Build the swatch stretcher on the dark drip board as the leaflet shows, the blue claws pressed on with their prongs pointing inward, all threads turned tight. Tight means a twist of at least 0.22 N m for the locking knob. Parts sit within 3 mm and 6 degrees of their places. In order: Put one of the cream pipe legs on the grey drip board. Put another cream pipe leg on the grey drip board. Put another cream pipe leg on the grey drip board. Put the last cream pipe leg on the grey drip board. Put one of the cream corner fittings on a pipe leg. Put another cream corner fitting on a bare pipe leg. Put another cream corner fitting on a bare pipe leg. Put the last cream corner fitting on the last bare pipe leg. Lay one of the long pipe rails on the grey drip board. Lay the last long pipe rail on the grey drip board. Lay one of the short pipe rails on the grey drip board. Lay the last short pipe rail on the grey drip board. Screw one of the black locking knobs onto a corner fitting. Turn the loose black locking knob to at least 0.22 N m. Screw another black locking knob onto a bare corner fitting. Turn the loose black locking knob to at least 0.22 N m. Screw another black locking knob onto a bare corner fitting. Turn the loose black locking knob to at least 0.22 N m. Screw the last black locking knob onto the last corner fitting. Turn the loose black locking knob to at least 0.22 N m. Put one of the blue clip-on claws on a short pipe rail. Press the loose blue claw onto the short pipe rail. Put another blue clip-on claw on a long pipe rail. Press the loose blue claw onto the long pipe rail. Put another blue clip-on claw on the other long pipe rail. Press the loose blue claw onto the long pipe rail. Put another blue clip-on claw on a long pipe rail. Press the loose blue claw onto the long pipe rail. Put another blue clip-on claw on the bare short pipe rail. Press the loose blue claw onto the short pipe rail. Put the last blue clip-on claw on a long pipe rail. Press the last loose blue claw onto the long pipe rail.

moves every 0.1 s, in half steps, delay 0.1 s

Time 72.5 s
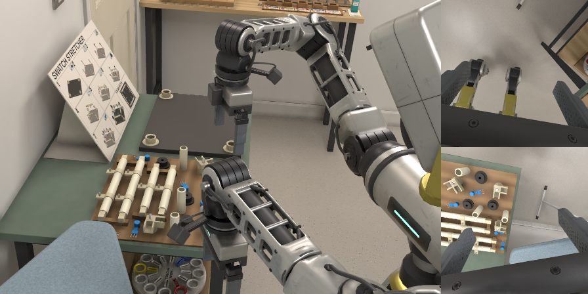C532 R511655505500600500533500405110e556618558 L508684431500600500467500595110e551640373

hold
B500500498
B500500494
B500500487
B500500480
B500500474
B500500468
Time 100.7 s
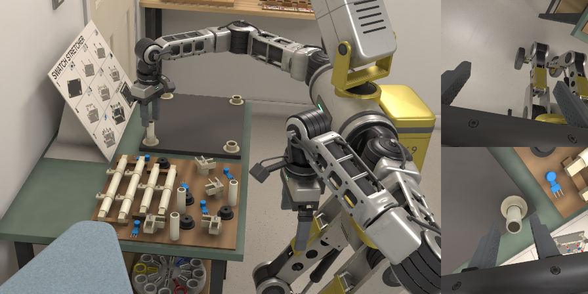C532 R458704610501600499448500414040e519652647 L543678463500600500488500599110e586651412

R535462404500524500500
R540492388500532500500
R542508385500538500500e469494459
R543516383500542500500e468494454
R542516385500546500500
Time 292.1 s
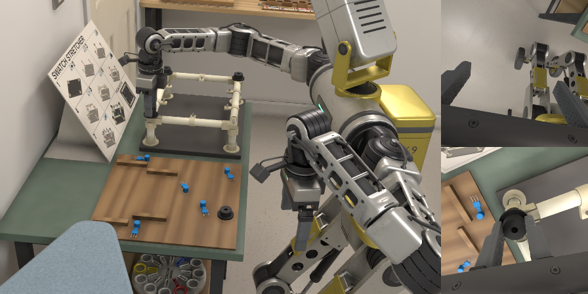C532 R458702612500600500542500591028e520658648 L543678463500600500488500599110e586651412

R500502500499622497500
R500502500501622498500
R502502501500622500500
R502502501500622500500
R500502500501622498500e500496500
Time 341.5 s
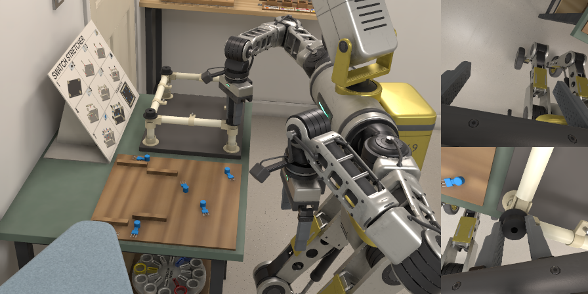C532 R518703608500600500484500599029e556656669 L543678463500600500488500599110e586651412

R499500502502620501500
R499502502502622501500
R500502500500622500500
R500500500500622500500
R499500502502620501500
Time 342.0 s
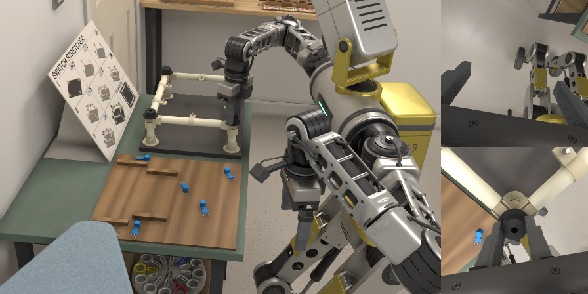C532 R517703608500600500582500558029e556657669 L543678463500600500488500599110e586651412

R499502502502620501500
R500502500500614500500
R500500500500572500500
R500500500500528500500
hold
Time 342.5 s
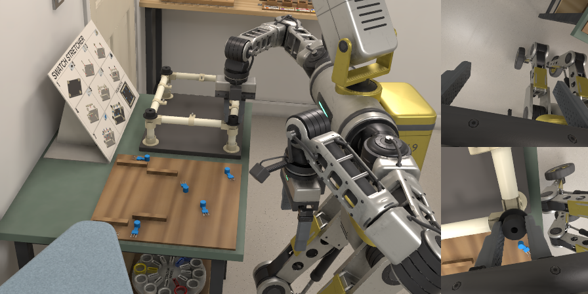C532 R517703608500600500600500496029e556657669 L543678463500600500488500599110e586651412

hold
R502500501500450500510
R500500500501400498507
R500500500501380498500
R500500500500380500500
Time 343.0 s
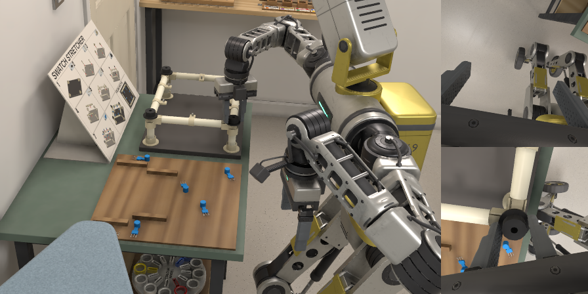C532 R517703608501600501586499551036e555657669 L543678463500600500488500599110e586651412

R500500500500380500500
R500500500500378500500
R500500500498378499500
R500500500498380499500
R500500500500380500500
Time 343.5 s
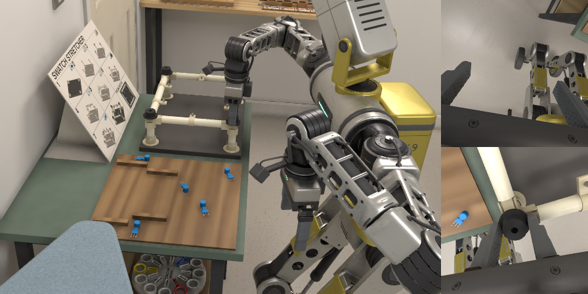C532 R517703608500600500493500600036e556657669 L543678463500600500488500599110e586651412

R500500500500378500500
R500500500500378500500
R500500500500380500500
R500500500500380500500
R500500500500378500500
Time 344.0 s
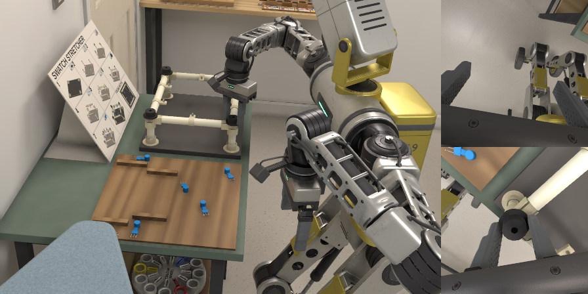C532 R517703608500600501407500538036e556657669 L543678463500600500488500599110e586651412

R500500500500378500500
R500500500501380498500
R500500500501380498500
R500500500498380499500
R500500500498378499500
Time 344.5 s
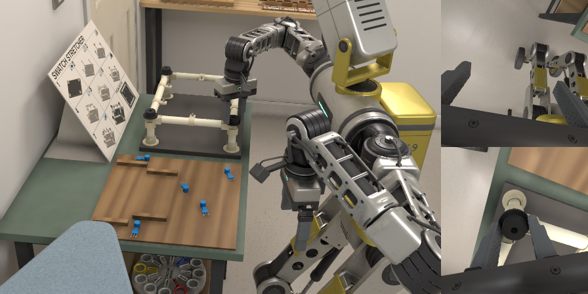C532 R517703608500600500425500434036e556657669 L543678463500600500488500599110e586651412

R500500500500378500500
R500500500500380500500
R500500500501380498500
R500500500501378498500
R500502500500386500500
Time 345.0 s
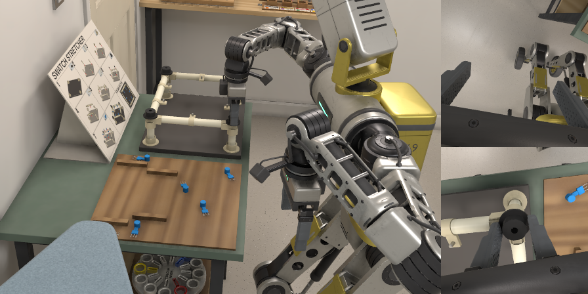C532 R517703608500600501527501404036e555658669 L543678463500600500488500599110e586651412

R500500500500428500500
R500500500500482500465
R500500500500542500500e501494503
R500500500500588500500
R500500500500608500500
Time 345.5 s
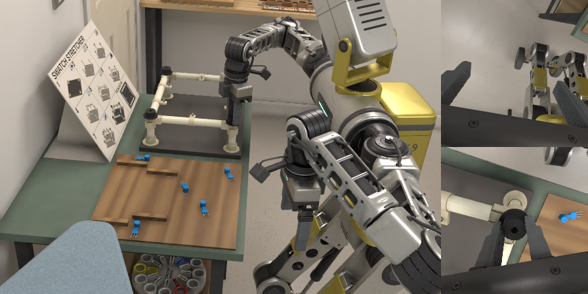C532 R517703608500600501526501404028e555657669 L543678463500600500488500599110e586651412

R500502500500612500500
R500500500500614500500
R500500500502614501500
R500500500502612501500
R500500500499612502500
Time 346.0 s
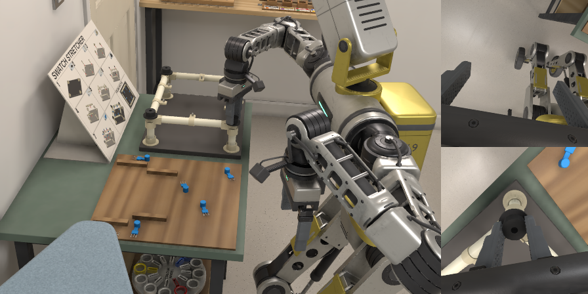C532 R517703608500600501431501428028e555658669 L543678463500600500488500599110e586651412

R500500500499614502500
R500500500502614501500
R500502500502612501500
R499502502500612500500
R499500502500612500500
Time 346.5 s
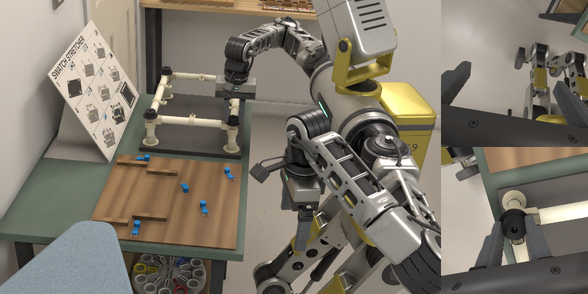C532 R517703608501600500406500533028e556658669 L543678463500600500488500599110e586651412

R500500500502614501500
R500502500502614501500
R500502500502612501500
R499500502502612501500
R499500502502612501500
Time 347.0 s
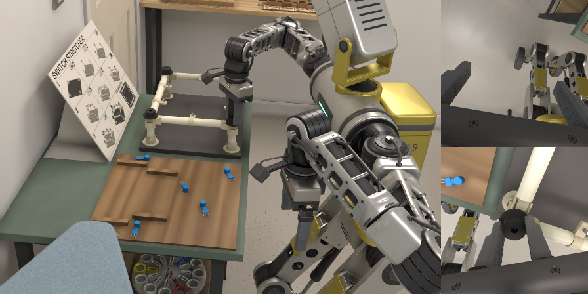C532 R517703608500600500470500595028e555658669 L543678463500600500488500599110e586651412

R500502500502614501500
R500502500502612501500
R499500502500600500500
R501500503500588500500
R500502500500584500500
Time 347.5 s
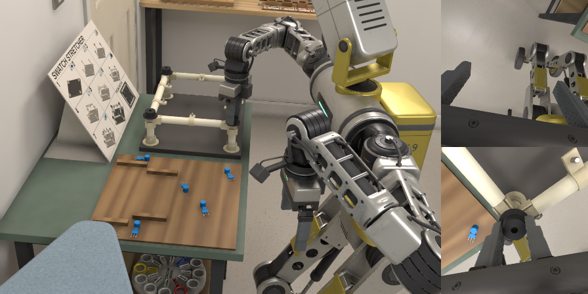C532 R517703608500600500559500580028e556658669 L543678463500600500488500599110e586651412

R500502500500582500500
R500500500500582500500e499496502
R500500500500584500500
R500500500500586500500
R502502501500578500500
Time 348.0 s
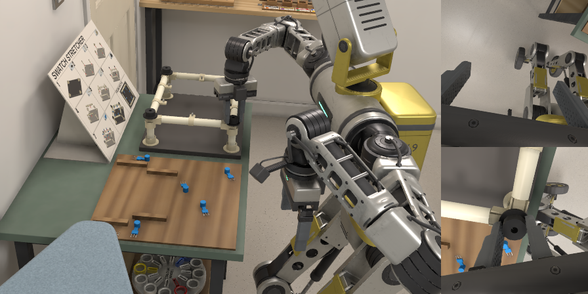C532 R517703608500600500598500519029e556657669 L543678463500600500488500599110e586651412

R500500500500548500500
R499500502500522500500
hold
hold
R502500501500502500515
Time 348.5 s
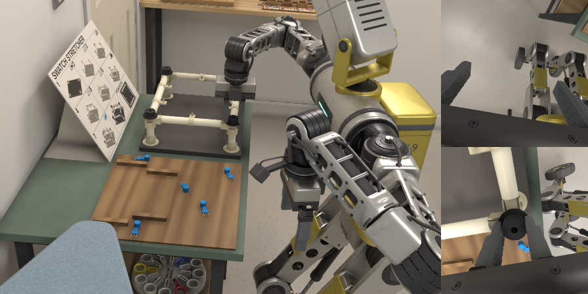C532 R517703608500600500600500498028e556657669 L543678463500600500488500599110e586651412

hold
hold
hold
R500496500
R498476499
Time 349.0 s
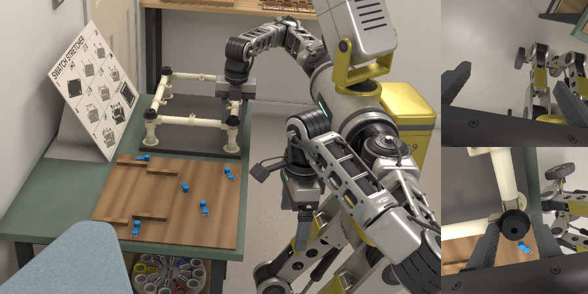C532 R518703609500600500600500497043e556657669 L543678463500600500488500599110e586651412

R492458490500500500485
R474464455500492500500e419530470
R452484418500484500500e372540440
R439508398500474500500e365526422
R437528394501468498500e384506422
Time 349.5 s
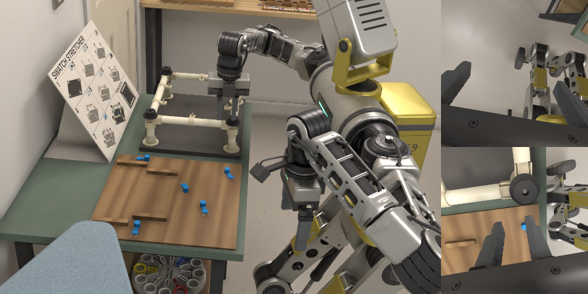C532 R509697594500600500600500508028e533664658 L543678463500600500488500599110e586651412

R437538394500462500500e401506416
R437540394499460502500e415504413
R438542392499460502500e426504408
R439546398499464502500e438512407
R450560414497470501500
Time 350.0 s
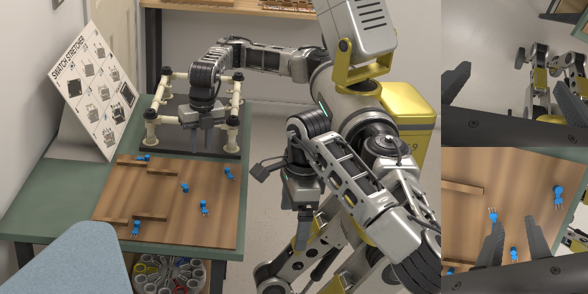C532 R492708566500600502591499542028e511665634 L543678463500600500488500599110e586651412

R462570436497476501500
R479564466497486501500
R493548489
R499528502
hold
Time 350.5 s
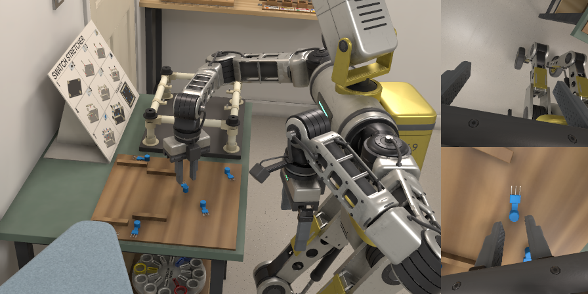C532 R487722557500600500586500552028e508671626 L543678463500600500488500599110e586651412

R500502500500500500500
R500500500
R500502500e499512502 Le489514498
R500512500e500514500
R500522500
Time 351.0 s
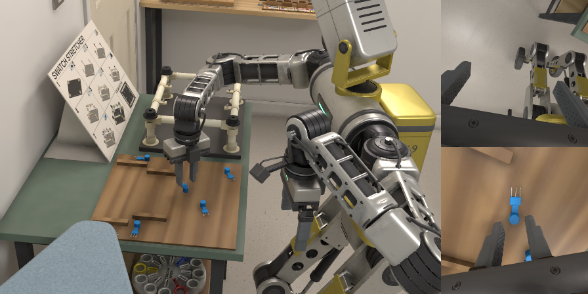C532 R487723557500600501586500552028e508673626 L543678463500600500488500599110e585653412

R500524500
R500524500
R498514499
R500506500
hold
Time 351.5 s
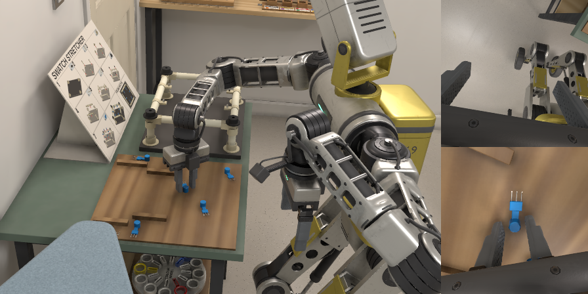C532 R487727557500600501586500552028e508675626 L543678463500600500488500599110e585653412

R500502500500500500472
hold
hold
hold
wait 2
R502476501
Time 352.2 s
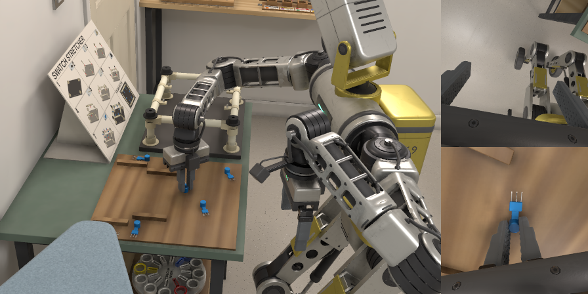C532 R487727557500600501586500552014e508675626 L543678463500600500488500599110e585653412

R500452507
R500432538500504500500
R500426571500510500500
R501432595500514500500
R503444608500518500500
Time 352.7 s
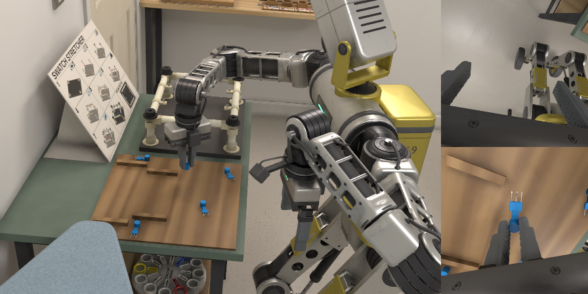C532 R487711570500600500589500546014e513667637 L543678463500600500488500599110e585653412

R501450614501520498500
R501452614501522498500
R501454614501522498500
R501454614500520500500
R501460607502516501500
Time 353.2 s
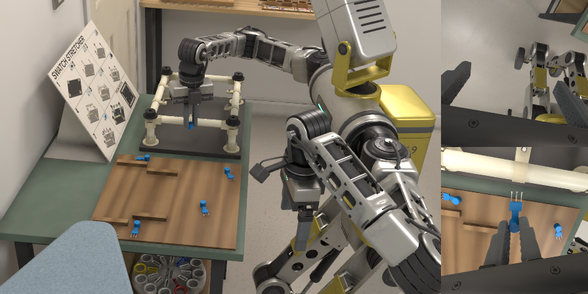C532 R488698601500600500596500528014e530660657 L543678463500600500488500599110e585653412

R502470594503512499500
R502490565501508498500
R499506535
R499510513
hold
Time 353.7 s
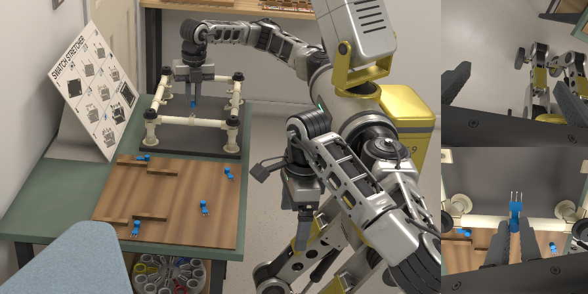C532 R488695616500600500597499522014e540658663 L543678463500600500488500599110e585653412

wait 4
R501500498
hold
hold
hold
R499510502500498500500
R501518503
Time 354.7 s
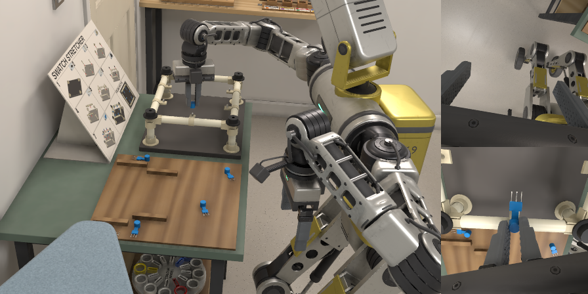C532 R488696616500600501597500523014e540659663 L543678463500600500488500599110e585653412

R501522503
R500520500
R500518500
R500514500
R500514500
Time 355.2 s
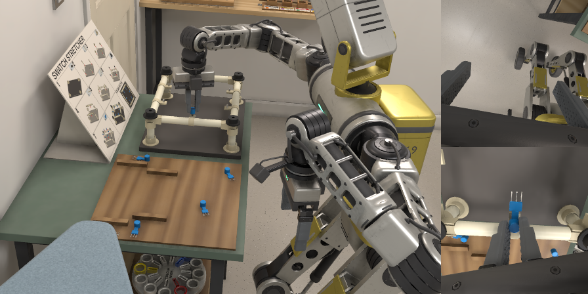C532 R488702616500600501597500523014e541660663 L543678463500600500488500599110e585653412

R500514500
R500516500
R500518500
R500524500
R500528500
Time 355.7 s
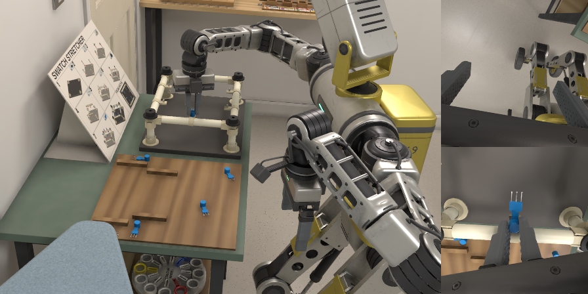C532 R488703616499600501597500523014e541660663 L543678462500600500488500599110e585652412

R500530500
R500526500
R500514500
R500506500
R500498500
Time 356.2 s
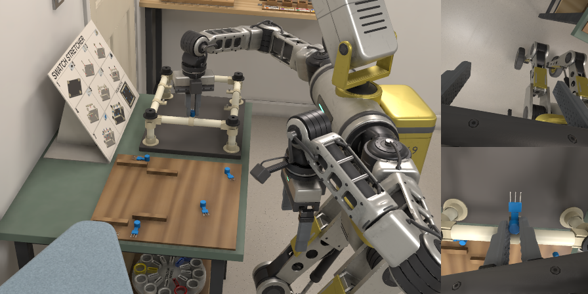C532 R488704616500600501597500523014e541660663 L543678463500600500488500599110e585653412

R500494500
R500494500
hold
R500498500
hold
hold
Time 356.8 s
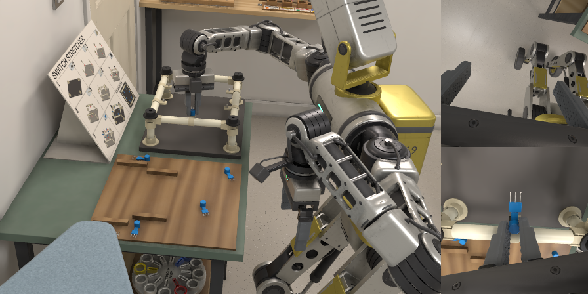C532 R488703616500600501597499523014e541660663 L543678463500600500488500599110e585653412

hold
R500494500
R500486500
R500482500
R500480500
R500480500
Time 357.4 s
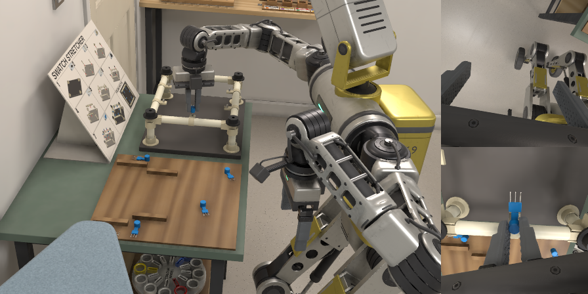C532 R488699616500600500597500523014e540659663 L543678463500600500488500599110e585653412

R500482500
R500486500
R500492500
hold
hold
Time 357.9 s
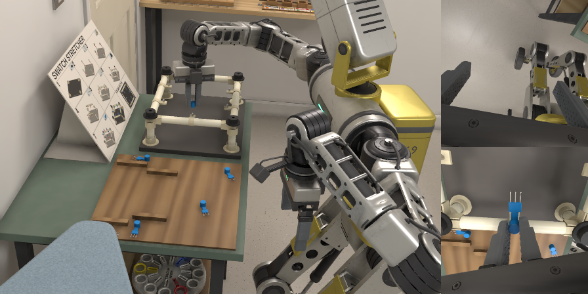C532 R488696616500600501597500523014e540659663 L543678463500600500488500599110e585653412

R500510500500504500500
R500520500500506500500
R500522500500506500500
R500520500
R500518500
R500516500
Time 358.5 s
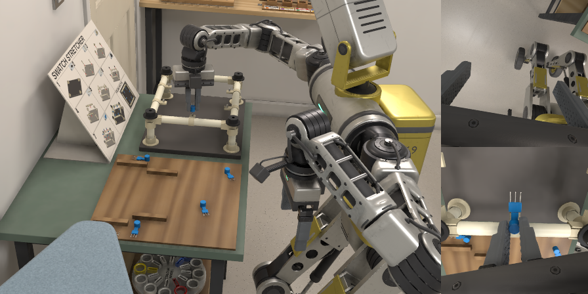C532 R488701616500600501598500520014e541660663 L543678463500600500488500599110e585653412

R500512500
R500510500
R500506500
hold
hold
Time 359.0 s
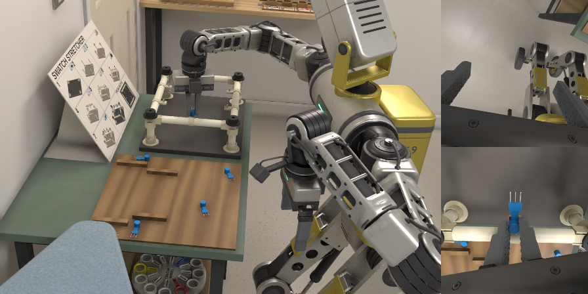C532 R488703616500600501598500520014e541660663 L543678463500600500488500599110e585653412

R500500500500500500510
R500500500500500500506
hold
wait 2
R500490500
R500480500
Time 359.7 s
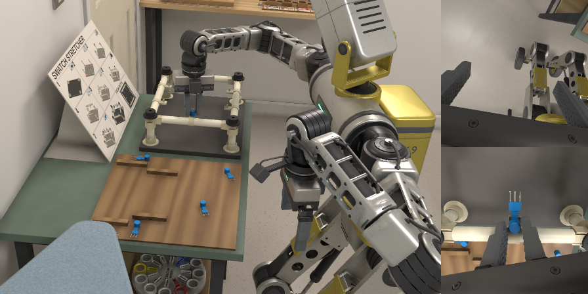C532 R488703616500600501598499520020e541660663 L543678463500600500488500599110e585653412

R500480500
R500488500
R500494500
hold
hold
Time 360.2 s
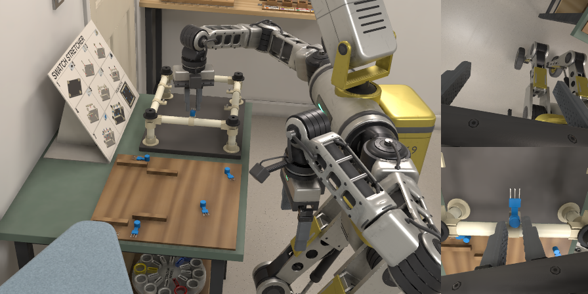C532 R488699616500600500598500520020e540660663 L543678463500600500488500599110e585653412

R500500500499500502480
hold
hold
hold
R500502500
R500506500
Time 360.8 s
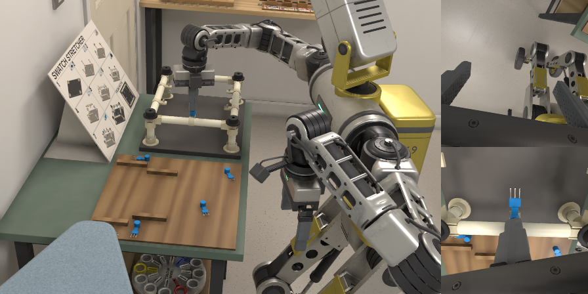C532 R488699616500600500598500520000e541660663 L543678463500600500488500599110e585653412

R500510500
R500508500
R500506500
hold
hold
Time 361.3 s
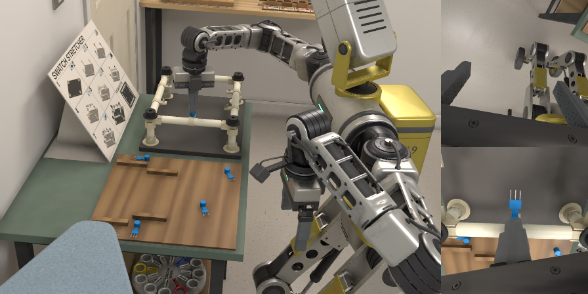C532 R488701616499600500598501520000e541660663 L543678463500600500488500599110e585652412

R500512500
R500518500
R502522501e502496501
R502528501
R500530500
R500532500
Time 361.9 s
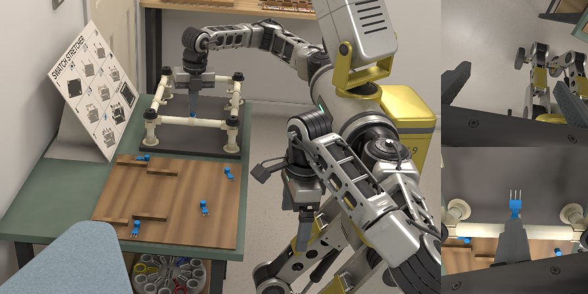C532 R488701616498600500598502519000e542659664 L543678462500600500488500599110e585653412

hold
R500530500
R502522501
R502512501
R500502500
R500494500
R500492500
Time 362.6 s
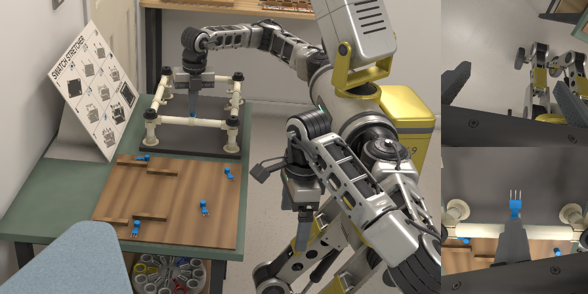C532 R488701616500600500598500520000e541659663 L543678463500600500488500599110e585653412

hold
hold
hold
R505486492500498500500
R516474479500490500500
